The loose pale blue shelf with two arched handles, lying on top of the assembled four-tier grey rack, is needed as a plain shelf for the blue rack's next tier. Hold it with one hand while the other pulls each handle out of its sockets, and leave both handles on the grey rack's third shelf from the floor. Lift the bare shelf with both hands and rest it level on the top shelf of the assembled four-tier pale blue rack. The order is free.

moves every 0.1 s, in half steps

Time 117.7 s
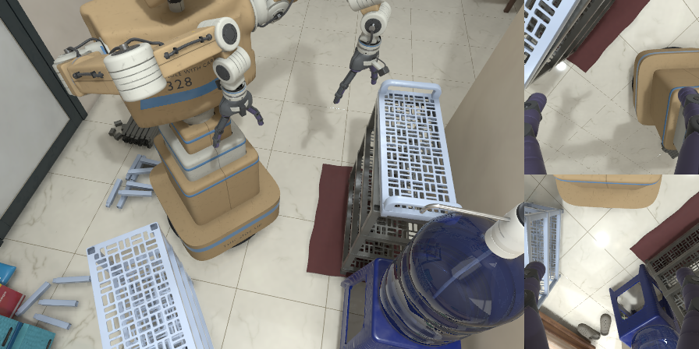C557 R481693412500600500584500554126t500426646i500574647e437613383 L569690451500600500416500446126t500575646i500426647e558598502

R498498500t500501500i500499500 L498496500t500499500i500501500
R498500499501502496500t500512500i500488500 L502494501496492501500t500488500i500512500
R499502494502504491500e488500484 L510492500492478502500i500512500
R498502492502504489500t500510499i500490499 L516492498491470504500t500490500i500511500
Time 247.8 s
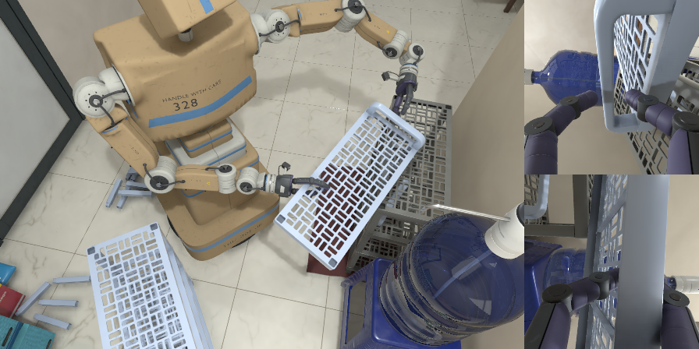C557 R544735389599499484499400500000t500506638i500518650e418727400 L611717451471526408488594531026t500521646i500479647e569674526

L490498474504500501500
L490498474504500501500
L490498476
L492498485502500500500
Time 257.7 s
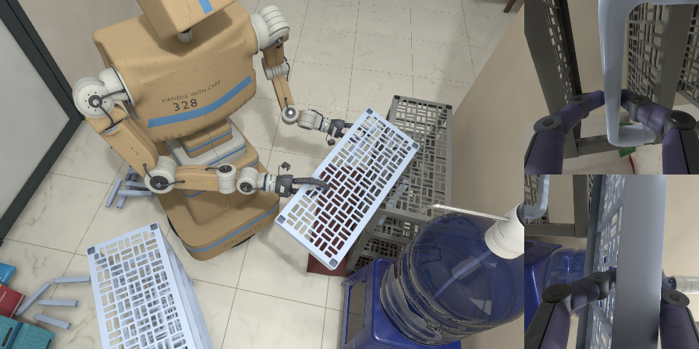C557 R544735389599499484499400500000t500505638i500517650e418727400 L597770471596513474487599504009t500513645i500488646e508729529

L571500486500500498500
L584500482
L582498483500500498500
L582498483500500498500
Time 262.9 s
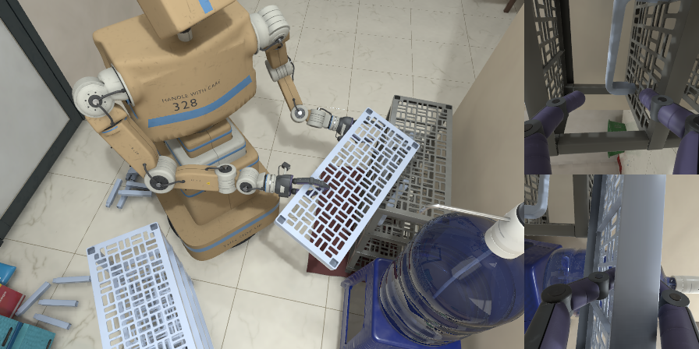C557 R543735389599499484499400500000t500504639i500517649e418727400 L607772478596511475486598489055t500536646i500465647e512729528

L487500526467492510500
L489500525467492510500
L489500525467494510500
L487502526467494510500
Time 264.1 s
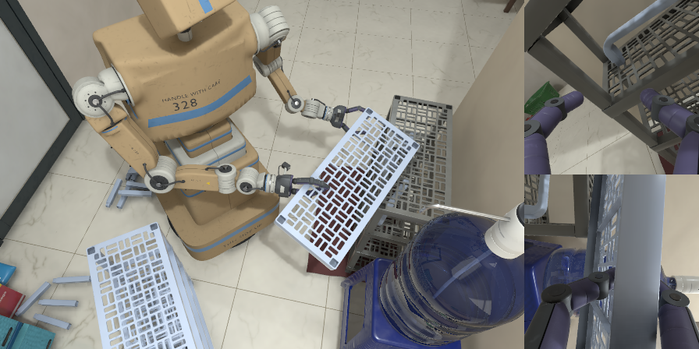C557 R544735389599499484499400500000t500504639i500517649e418727400 L603776494597517481474560425056t500537646i500464647e501727533

L515504521467492510500e509498504
L513504522467492510500
L513502522467492510500
L513502522468492512500
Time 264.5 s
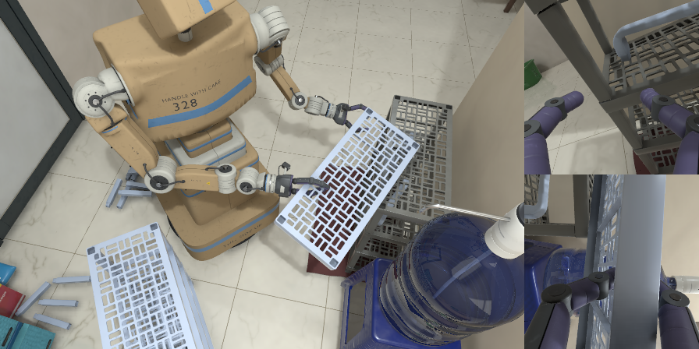C557 R544735389599499484499400500000t500504639i500517649e418727400 L607777499596520482476535409056t500537646i500464647e503727534

L515504519468494512500
L515504521467494510500
L513502522467492510500
L513502520470492511500
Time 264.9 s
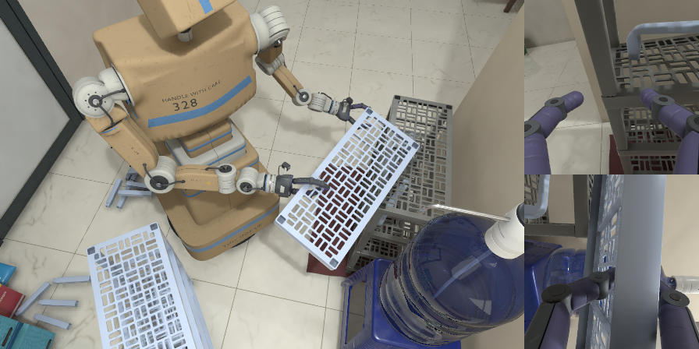C557 R544735389599499484499400500000t500504639i500517649e418727400 L610779504596523481479509403056t500537646i500464647e504726534

L507500513481496506500
hold
hold
hold
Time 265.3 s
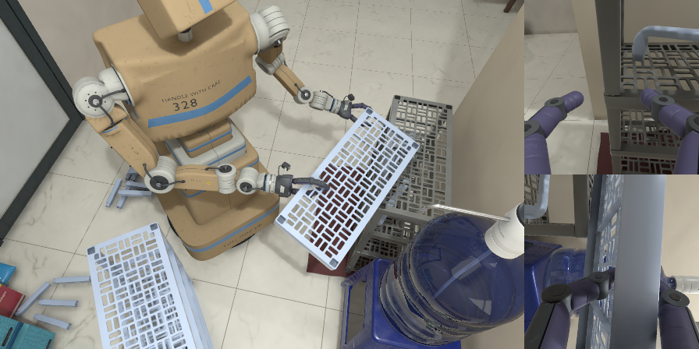C557 R544735389599499484499400500000t500504639i500517649e418727400 L611779505595524481480500402056t500537646i500464647e504726534

L514498497
L531498493
L537500493
L533500492
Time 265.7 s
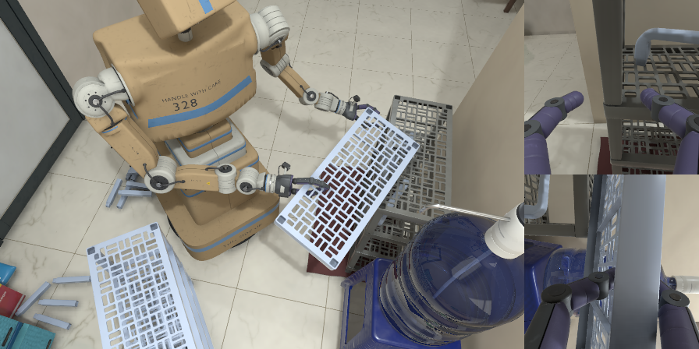C557 R544735389599499484499400500000t500504639i500517649e418727400 L617780504595524481480500402056t500537646i500464647e509727532

L533498492
L536500494
L535500492
L533498492
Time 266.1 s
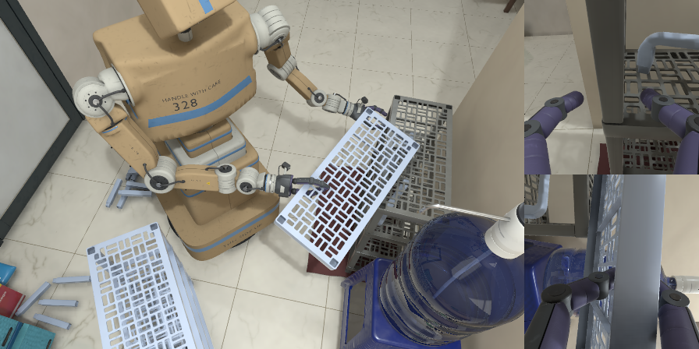C557 R544735389599499484499400500000t500504639i500517649e418727400 L624781502595524481480500402056t500537646i500464647e515728529

L519498495
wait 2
L498496500
hold
Lt500495500i500505500
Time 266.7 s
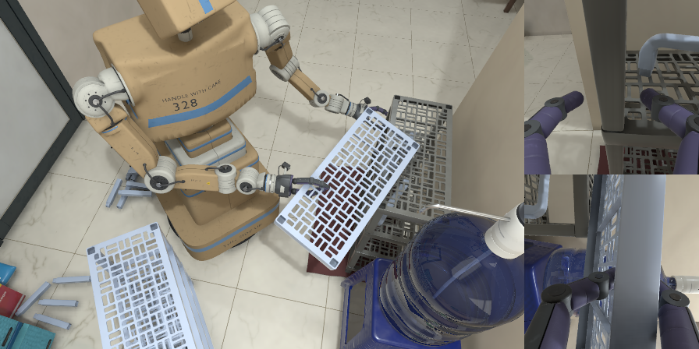C557 R543735389599499484499400500000t500504639i500517649e418727400 L627781502595524481480500402056t500537646i500464647e518729527

hold
Lt500495500i500505500
Lt500495500i500505500
Lt500495500i500506500
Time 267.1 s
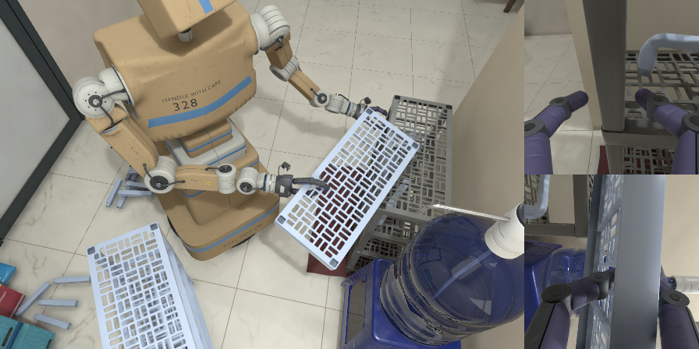C557 R544735389599499484499400500000t500504639i500517649e418727400 L627781502595524481480500402045t500531646i500469647e518729527

Lt500495500i500506500
Lt500495500i500506500
Lt500495500i500506500
Lt500495500i500506500
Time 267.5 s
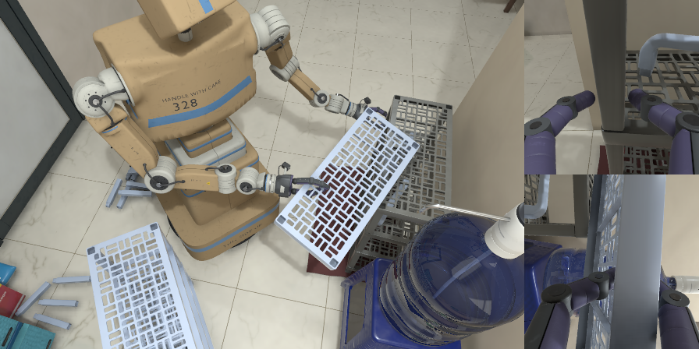C557 R544735389599499484499400500000t500504639i500517649e418727400 L627781502595524481480500402031t500524646i500477647e518729527

Lt500495500i500506500
Lt500496500i500506500
Lt500495500i500506500
Lt500497499i500506498
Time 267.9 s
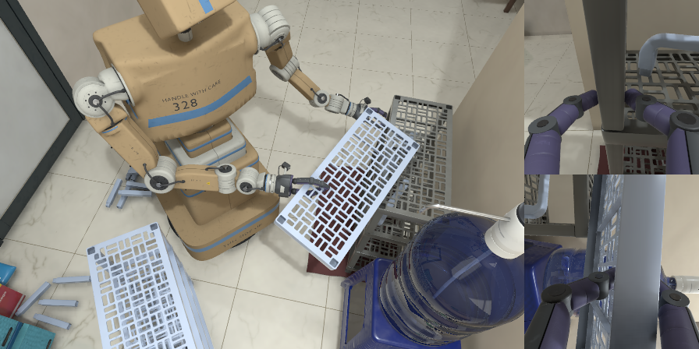C557 R544735389599499484499400500000t500504639i500517649e418727400 L627781502595524481480500402022t500520646i500481648e518729527

Lt500492497i500513495
Lt500488495i500519491
Lt500487495i500519492
Lt500486495i500520492
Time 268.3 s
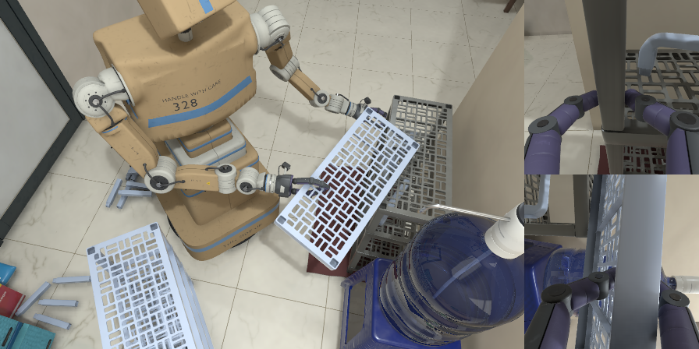C557 R544735389599499484499400500000t500504639i500517649e418727400 L627781502595524481480500402020t500519646i500483647e518729527

hold
hold
L494496499
L492496500500498500500
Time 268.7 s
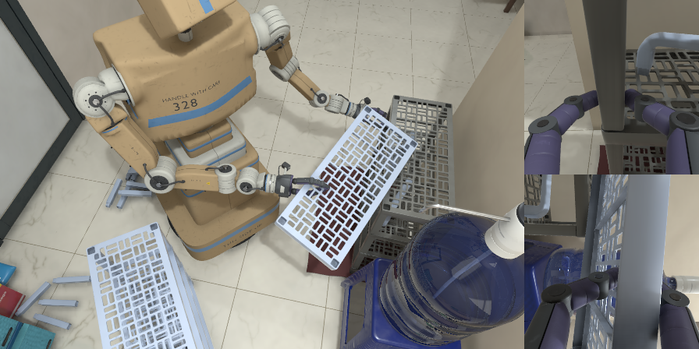C557 R544735389599499484499400500000t500504639i500517649e418727400 L627781502595524481481500402020t500519646i500483647e517729527

L488496501
L486496501500498500500
L486496501500498500500
L484496502500498500500
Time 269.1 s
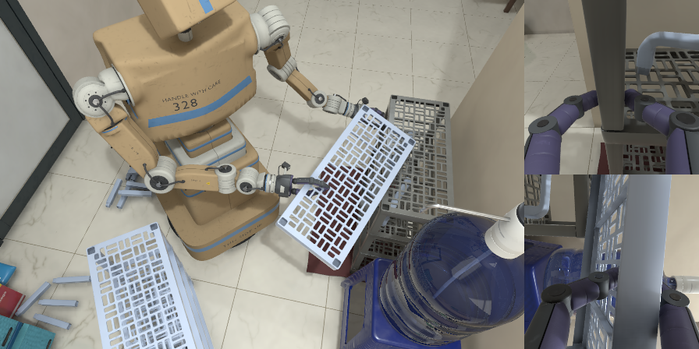C557 R544735389599499485499400500000t500504639i500517649e418727400 L625781502595525483483500402020t500519646i500483647e515729528

L484496502500496500500
L486496501
L488496501
L489496498500500498500
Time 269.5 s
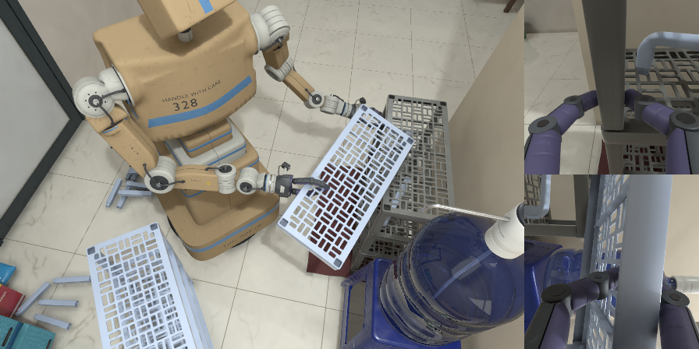C557 R544735389599499485499400500000t500504639i500517649e418727399 L622781503596525485484500401019t500519646i500483647e513729528

hold
hold
L498496500500500500500
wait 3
Lt500492497i500513495
Lt500499500i500502500
Lt500502500i500498500
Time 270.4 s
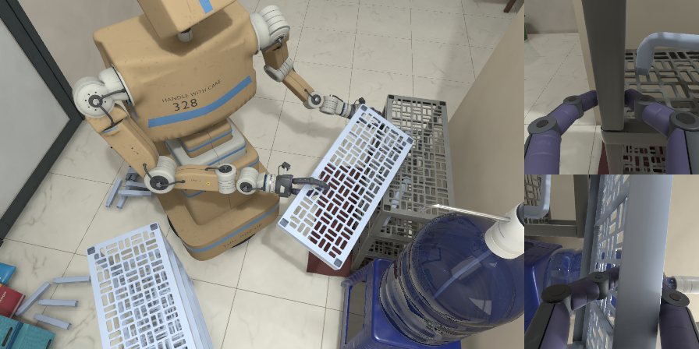C557 R544735389599499485499400500000t500504639i500517649e418727399 L622781503596524485485500401021t500519646i500481647e512729528

Lt500504500i500497500
Lt500508500i500493499
Lt500513500i500485499
Li500487499
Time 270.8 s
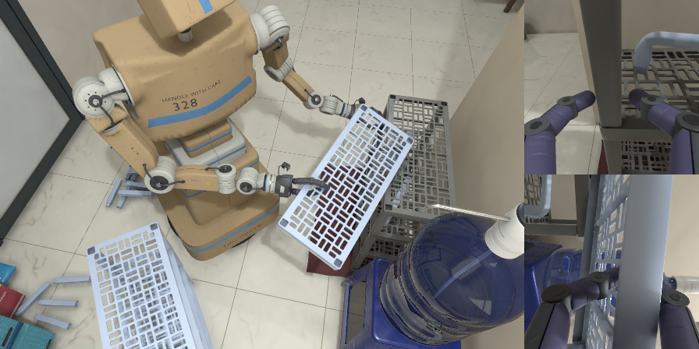C557 R544735389599499485499400500000t500504639i500516649e418727399 L622781502596524485485500401038t500527646i500473647e512729528

Li500493500
Li500499500
hold
hold
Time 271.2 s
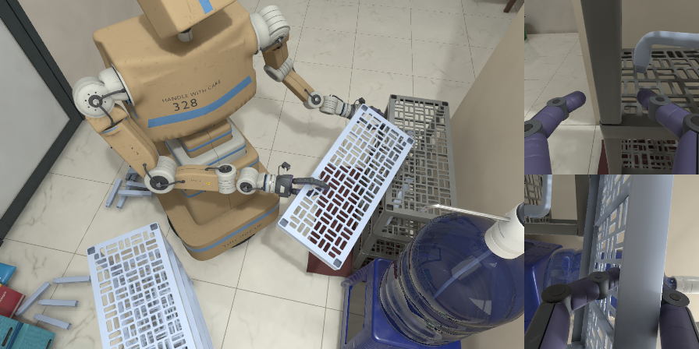C557 R544735389599499485499400500000t500504639i500516649e418727399 L622781503596524485485500401051t500533646i500466647e512729528

hold
hold
L472494504
L446488506e460490524
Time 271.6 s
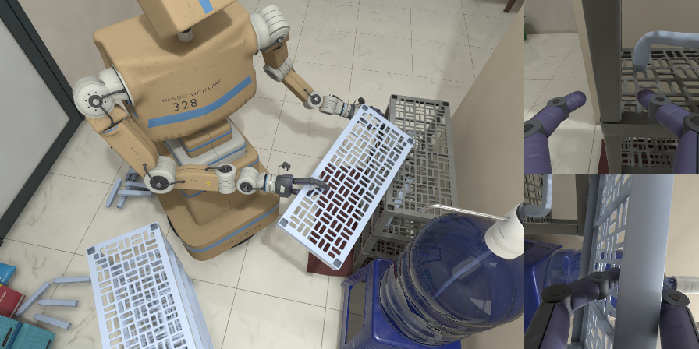C557 R544735389599499485499400500000t500504639i500516649e418727400 L620781503596524485485500401050t500533646i500467647e510729528

L438480506501504496500e458486532
L448474504504510491500e466484530
L455466500507520486500e473478535
L462458496508526482500
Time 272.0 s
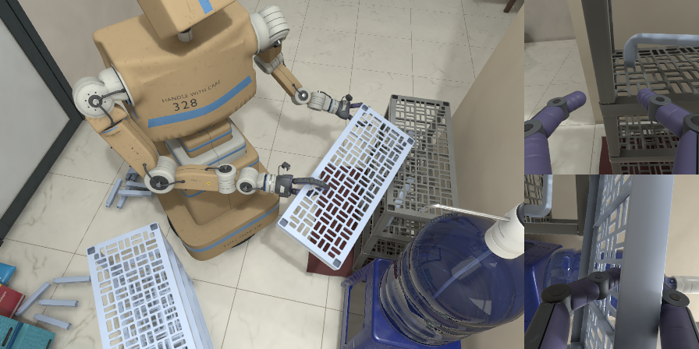C557 R544735389599499485499400500000t500504639i500516649e418727400 L608776503596520479477505403050t500533646i500467647e502725536

L464454494510528481500
L468452493510526481500
L470450493510528479500
L472450492510528479500
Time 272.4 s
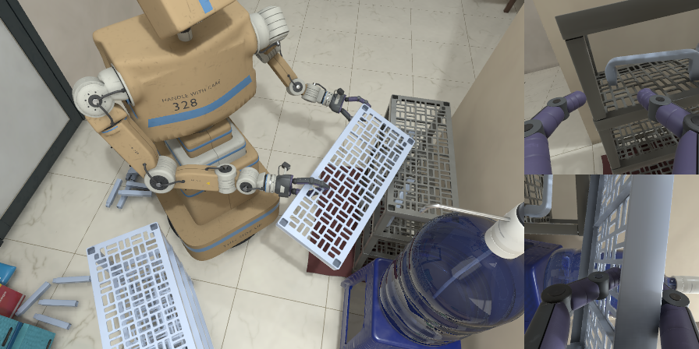C557 R544735389599499485499400500000t500504639i500516649e418727400 L601766501591510461460516410050t500534646i500467647e500718544

L477450489510528479500
L484450485510528479500
L490450482510528479500
L494452481510528479500
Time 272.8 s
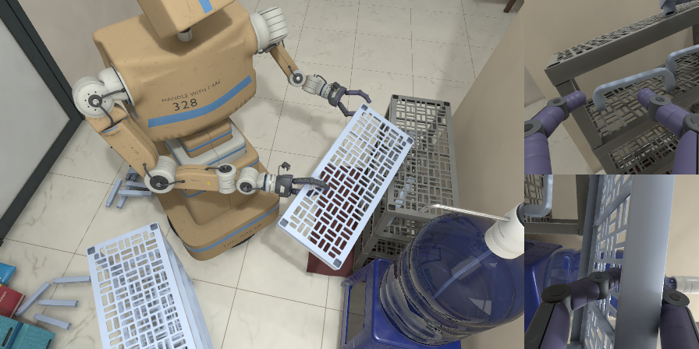C557 R544735389599499485499400500000t500504639i500516649e418727400 L597755497582501443445530422050t500533646i500467647e502712551

L494452481510528479500
L495452479510528481500
L495452479510526481500
L495452479510528481500
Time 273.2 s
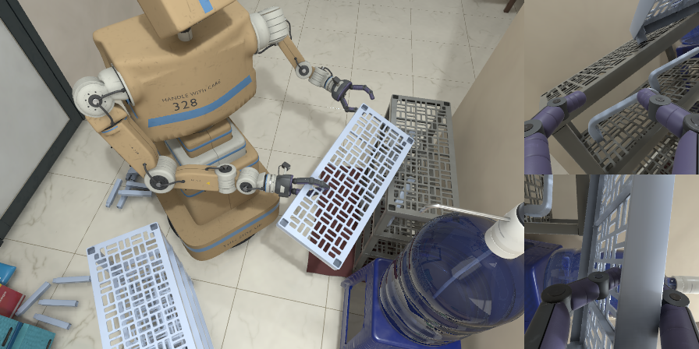C557 R544735389599499485499400500000t500504639i500516649e418727400 L596745492568495427436544437050t500533646i500467647e509705556

L495452479508528482500
L495450479508528480500
L495450479510526479500e548462511
L495454479510526481500
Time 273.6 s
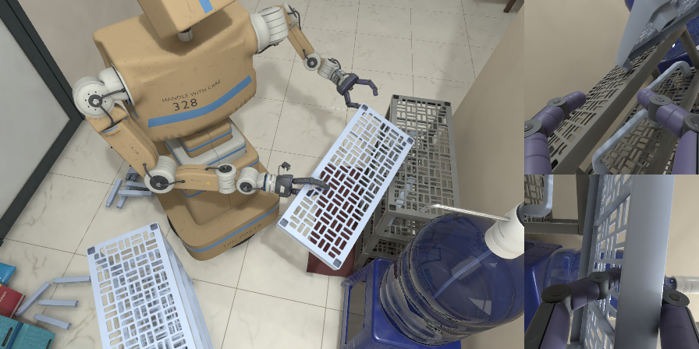C557 R544735389599499485499400500000t500504639i500516649e418727399 L594735487551493414432558455050t500533646i500467647e518697559

L498458476510528481500
L505466476508528482500
L511474477510528479500
L515484476510526479500
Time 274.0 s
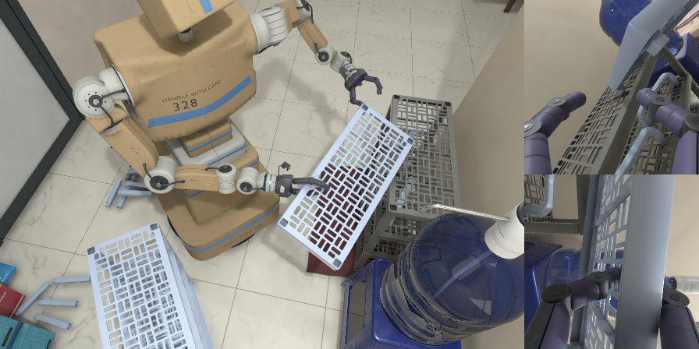C557 R544735389599499485499400500000t500504639i500516649e418727399 L595729482531494405434570474050t500533646i500467647e529691559

L519488475510526481500
L521490475510528481500
L521492475510528481500
L519492475510526481500
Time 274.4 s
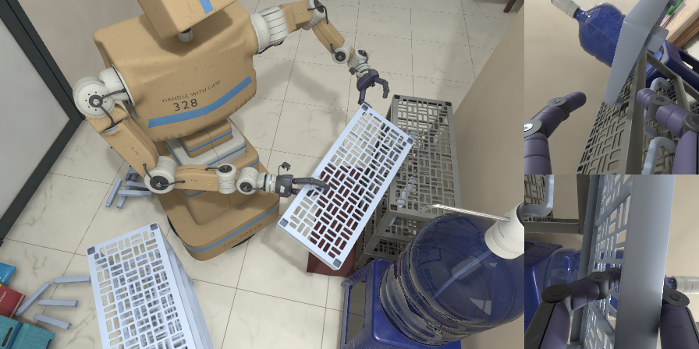C557 R544735389599500485499400500000t500504639i500516649e418727399 L599728476510498401441580492050t500534646i500467647e542690553

L520490473510526481500
L518490473510526481500
L519492475512526481500
L521492475512526481500
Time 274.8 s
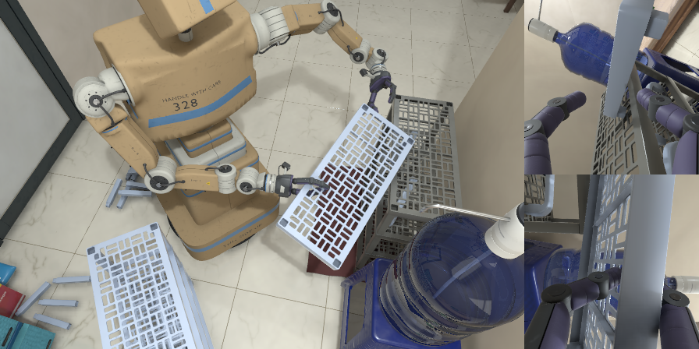C557 R544735389599500484499400500000t500504639i500516649e418727399 L604727470490506401454588510050t500534646i500467647e554688543

L518490473510526483500
L518490473510526481500
L513492478510524483500
L509494484509520486500
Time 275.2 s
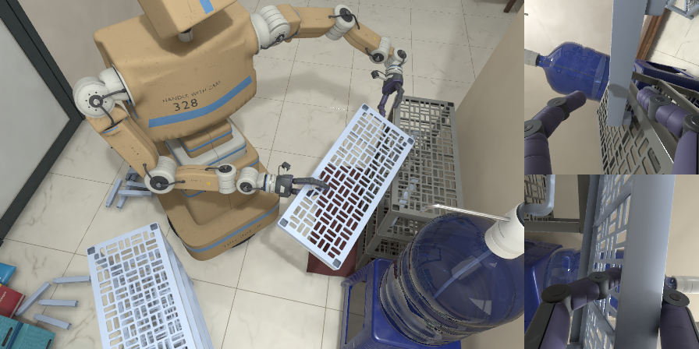C557 R544735389599500484500400500000t500504639i500516649e418727399 L607727465474514404467592522050t500534646i500467647e564685531

L503500485509518486500
L498506484510522483500
L494508485510524483500
L493502489506514488500
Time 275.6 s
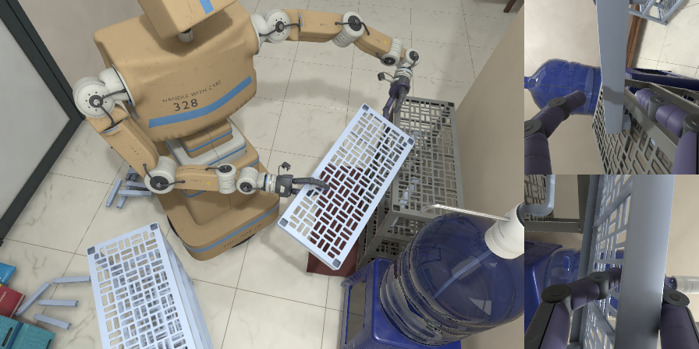C557 R544735389599500484499400500000t500504639i500516649e418727400 L608728462462523411481593532050t500534646i500467647e570685519

hold
L494496499502500500500
hold
L496496499
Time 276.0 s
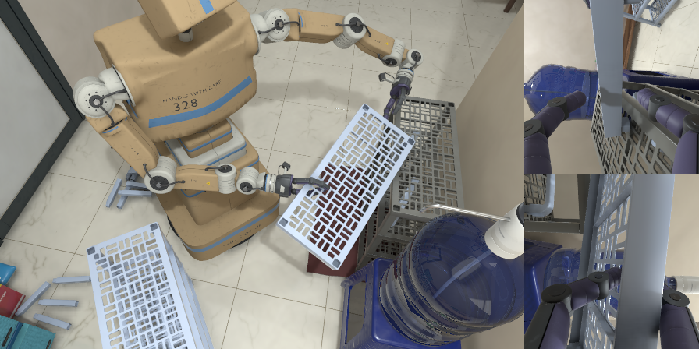C557 R544735389599499484499400500000t500504639i500516649e418727399 L608729462459527413486593535050t500534646i500467647e570685518

hold
hold
hold
hold
L492496500
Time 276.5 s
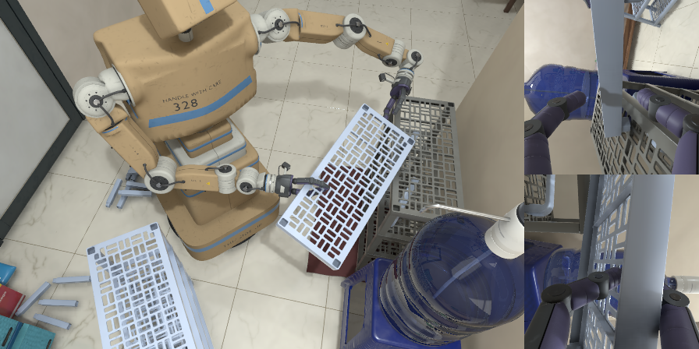C557 R544735389599499484499400500000t500504639i500516649e418727399 L608729461459527413486593535050t500534646i500467647e570685518

hold
hold
L495494497
L492494481502502501500
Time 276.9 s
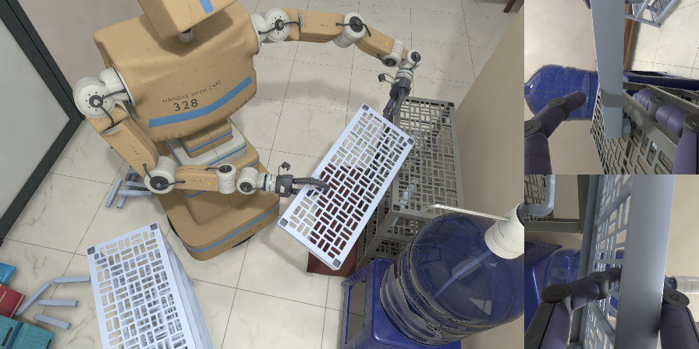C557 R544735389599499485499400500000t500504639i500516649e418727399 L608729461459527413486592535050t500534646i500467647e570684519

L486494466505502503500
L482496457502502501500
L479498454
L477502452
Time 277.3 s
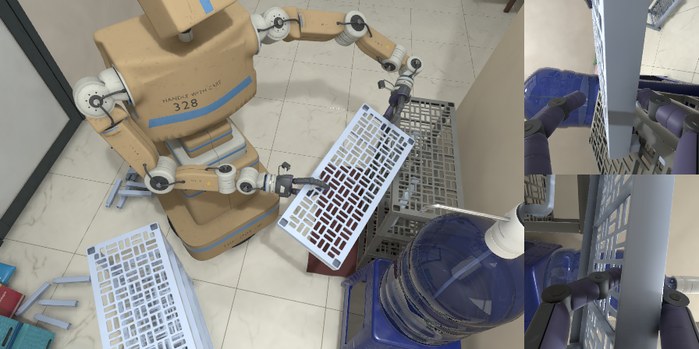C557 R544735389599499484499400500000t500504639i500516649e418727399 L604729451457528414485592537050t500534646i500467647e571682518

L475504454
L475504453
L477502454
L485500473
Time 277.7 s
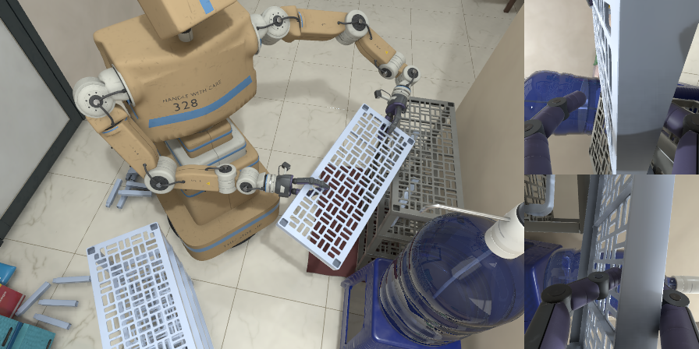C557 R544735389599499484499400500000t500504639i500516649e418727400 L600731441457528414485592537050t500534646i500467647e572681517

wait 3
L496496501
hold
Lt500495500i500505500
hold
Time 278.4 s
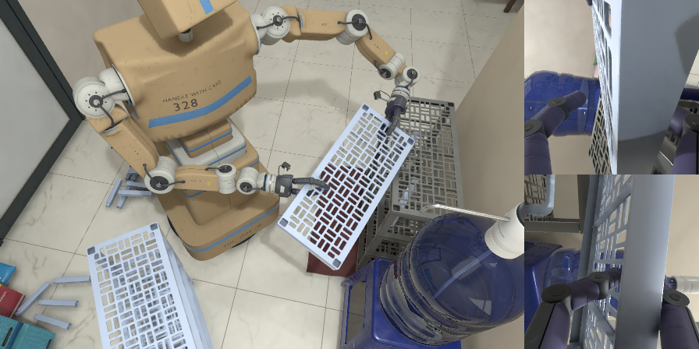C557 R544735389599499484499400500000t500504639i500516649e418727399 L600731441457528414485592537048t500532646i500468647e572680517

Lt500495500i500505500
Lt500495500i500505500
Lt500495500i500505500
Lt500495500i500505500
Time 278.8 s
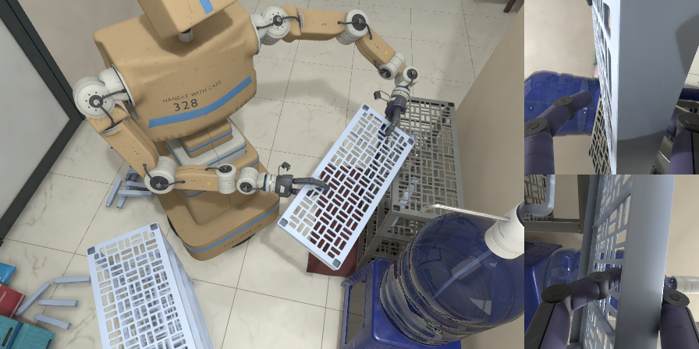C557 R544735389599499484499400500000t500504639i500516649e418727399 L600731441457528414485592537035t500525646i500474647e572680517

Rt500513493i500448455 Lt500495500i500505500
Lt500495500i500505500
Lt500495500i500505500
Lt500495500i500505500
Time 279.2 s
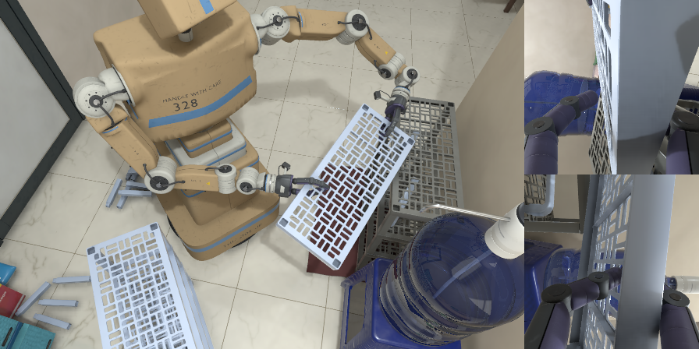C557 R544735389599499484499400500000t500504639i500516649e418727399 L600731441457528414485592537024t500520646i500479647e572680517

Lt500495500i500505500
Lt500495500i500505500
Lt500495500i500505500
Lt500495500i500505500
